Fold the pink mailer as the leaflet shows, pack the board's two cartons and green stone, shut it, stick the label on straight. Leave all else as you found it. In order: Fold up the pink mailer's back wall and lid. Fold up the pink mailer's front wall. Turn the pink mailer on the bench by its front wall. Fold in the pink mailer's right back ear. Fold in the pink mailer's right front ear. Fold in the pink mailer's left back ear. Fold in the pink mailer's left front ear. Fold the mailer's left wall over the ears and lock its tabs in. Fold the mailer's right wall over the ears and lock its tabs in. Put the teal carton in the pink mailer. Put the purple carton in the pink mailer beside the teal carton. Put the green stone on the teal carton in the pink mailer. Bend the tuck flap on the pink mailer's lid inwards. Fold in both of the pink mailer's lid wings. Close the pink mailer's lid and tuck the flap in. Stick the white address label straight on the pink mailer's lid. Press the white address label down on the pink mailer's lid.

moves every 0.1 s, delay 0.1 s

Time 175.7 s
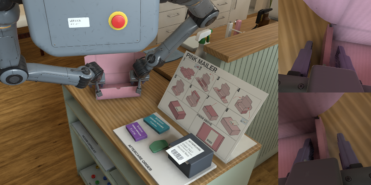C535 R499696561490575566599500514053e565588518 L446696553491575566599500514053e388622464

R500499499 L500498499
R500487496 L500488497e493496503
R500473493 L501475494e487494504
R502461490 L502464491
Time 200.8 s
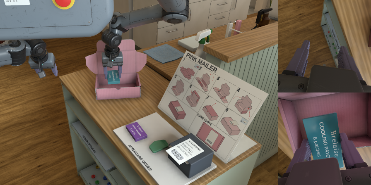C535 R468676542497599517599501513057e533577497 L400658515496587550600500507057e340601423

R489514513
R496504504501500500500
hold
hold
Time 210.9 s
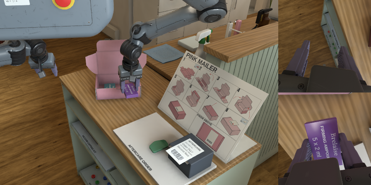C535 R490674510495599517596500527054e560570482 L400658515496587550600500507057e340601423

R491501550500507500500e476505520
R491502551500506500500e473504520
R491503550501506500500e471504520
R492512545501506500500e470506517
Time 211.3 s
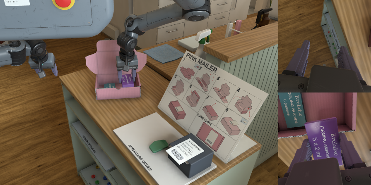C535 R486675533497599517599500517054e549572491 L400658515496587550600500507057e340601423

R493519536500505500500
R496514521
hold
hold
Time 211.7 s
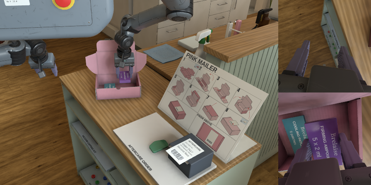C535 R483681549498599517599500510054e537575497 L400658516496587550600500507057e340601423

hold
hold
hold
R500517500
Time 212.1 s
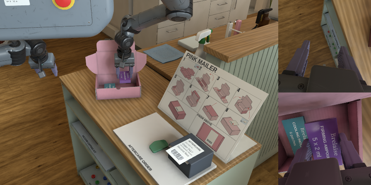C535 R483681549498598517599500510054e537575497 L400658515496587550600500507057e340601423

R500534500
R499538499
R500533500
R501523501
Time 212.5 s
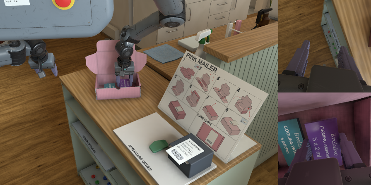C535 R483694549498599517599500510054e531580496 L400658515496587550600500507057e340601423

R500514500
R500507500
hold
hold
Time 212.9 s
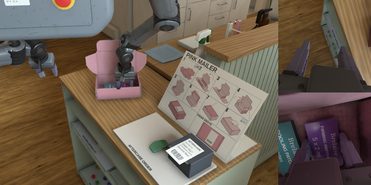C535 R483700549498599517599500510054e526583495 L400658515496587550600500507057e340601423

R500500500500500500510
hold
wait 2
R500499500
R500495500
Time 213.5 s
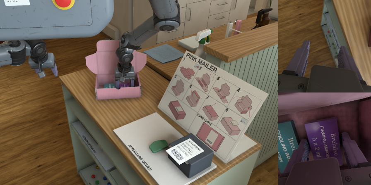C535 R483700549498599517599500510064e526583495 L400658515496587550600500507057e340601423

R500488501
R501472501e518486505
R501457500e526480506
R501450498e527479504
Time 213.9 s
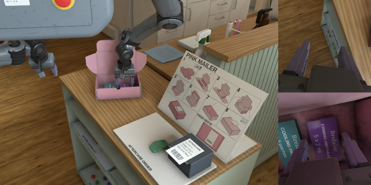C535 R483693549498598517599500510064e530580496 L400658515497587550600500507057e340601423

R502452493500501500500
R506466482500505500500
R512482469499510500500
R515494458499514500500
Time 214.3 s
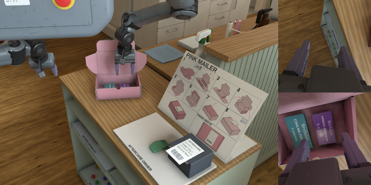C535 R485674545499598518600500507064e542573495 L400658516497587550600500507057e340601423

R517499454500515500500e526500479
R518501452500515500500e525499479
R518500451500515500500e523499478
R518500451499515500500
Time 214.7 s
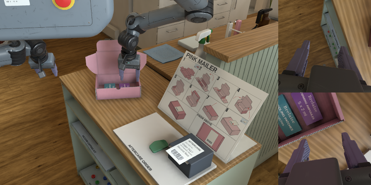C535 R492672526502598518599500485064e554573486 L400658515497587550600500507057e340601423

R518501452499515500500
R518501452500515500500
R517501452500515500500
R517501452500515500500
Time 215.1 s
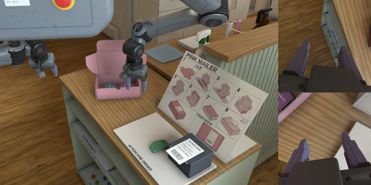C535 R500672504506598516593500462064e563572475 L400658515497587550600500507057e340601423

R518500452500515500500e517490479
R518500451500515500500e516488480
R518500452500515500500
R517501451499515500500
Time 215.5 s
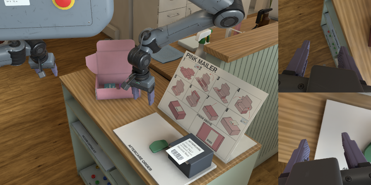C535 R508672482510598515581500442064e571568465 L400658515497587550600500507057e340601423

R517501453500515500500
R516501457500516500500
R515503460500516500500
R512509464500514500500
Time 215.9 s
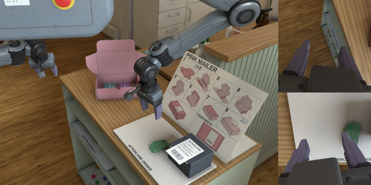C535 R515672461513598511565500424064e577563455 L400658515497587550600500507057e340601423

R511516467500511500500e501502493
R509529475e494513497
R506538483e490521498
R503526491e492516499
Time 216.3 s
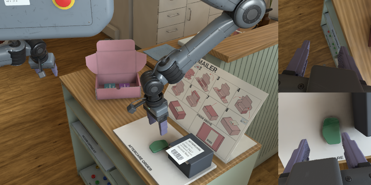C535 R520680447515598509552500415064e578564452 L400658515497587550600500507057e340601423

hold
R501500501500501500500
hold
hold
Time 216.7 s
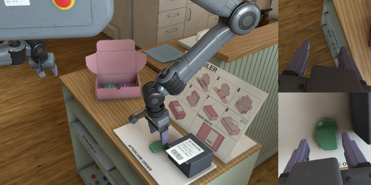C535 R521687445515598509552500414064e575568451 L400658515497587550600500507057e340601423

R500514500
R501527500
R500525500
R501516500
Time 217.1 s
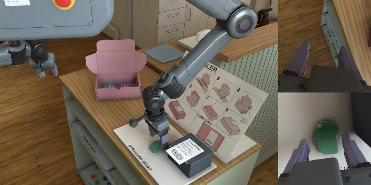C535 R521693445515598509551500414064e573572451 L400658515496587550600500507057e340601423

R501508501
hold
R500500500
hold
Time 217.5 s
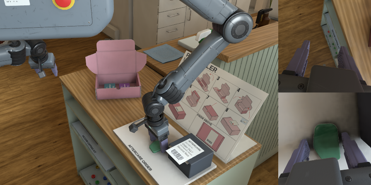C535 R521697445515598509551500414064e571575451 L400658515496587550600500507057e340601423

hold
hold
R500500500500500500495
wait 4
R500500500500500500495
hold
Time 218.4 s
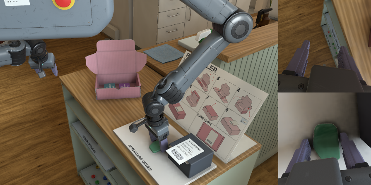C535 R521697445515598509551500414059e572575451 L400658515496587550600500507057e340601423

R500500500500500500495
hold
R500500500500500500495
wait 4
R500497500
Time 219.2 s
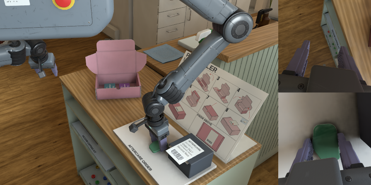C535 R521697445515598509551500414050e572575451 L400658515496587550600500507057e340601423

R500494500
R500482501
R499463503e514476503
R495453510e516471505
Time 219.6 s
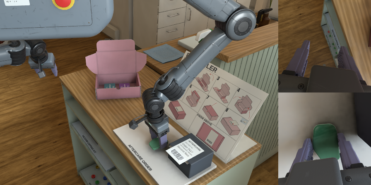C535 R521691445515598509551500414050e573572451 L400658515496587550600500507057e340601423

R489455520
R484466527500496500500
R483481529500488500500
R481492534500483500500
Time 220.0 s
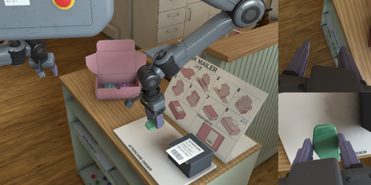C535 R516674454514598510556500417050e578563453 L400658515496587550600500507057e340601423

R477498541500483500500e487521506
R474500546500484500500e483529501
R474501546500485500500e479533499
R474502547500485500500e475535499
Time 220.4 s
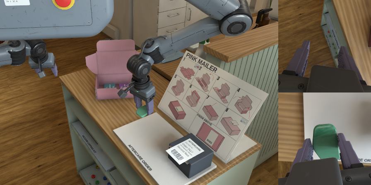C535 R506673473511598513575500434050e573571455 L400658515496587550600500507057e340601423

R474502546500485500500e472531505
R474501546500485499500
R473500548500485499500
R473501548500485500500
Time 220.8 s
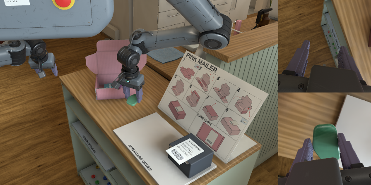C535 R494674493508598515588500453050e562584458 L400658515496587550600500507057e340601423

R473501546500485501500
R473501546501485500500
R473501547501485500500e472502531
R473501547500485500500e472499532
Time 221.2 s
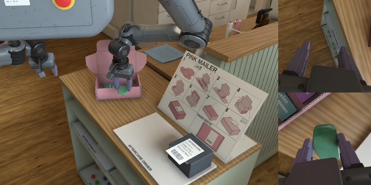C535 R482675514505598517597500475050e549589470 L400658515496587550600500507057e340601423

R474500547500485500500e471498530
R474500544500485500500e471496528
R476501542500485500500e472493526
R479506538501486500500
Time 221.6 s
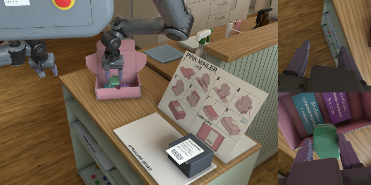C535 R471675535501599517600500498050e536588484 L400658515496587550600500507057e340601423

R482516532501491500500
R488517521500495500500
R495508509
hold
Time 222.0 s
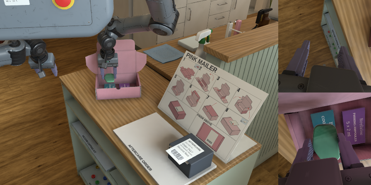C535 R464680547499599517599500511050e523587492 L400658515496587550600500507057e340601423

hold
R500501499
R499508500
R500522500
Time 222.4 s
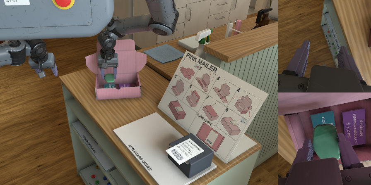C535 R464681547498598517599500510050e523587492 L400658515496587550600500507057e340601423

R500529499
R500528499
R500522500
R500515500
